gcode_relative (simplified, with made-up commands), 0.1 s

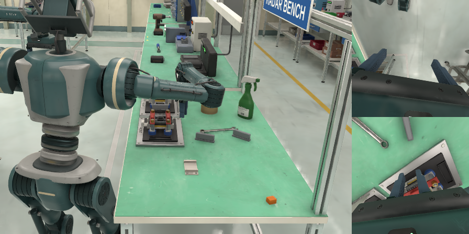R 435 -356 959, 1 0 -100, -99 13 -1, 28. L 328 256 1162, 0 0 -100, 0 100 0, 110. Base. Camera -1142 -662 1619, 90 19 -39, 22 -97 3

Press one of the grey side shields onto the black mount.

T1 G91 G1 X-5.2 Y-19.1 Z-7.8 A0.1 B0.1 C0.4 S27.6
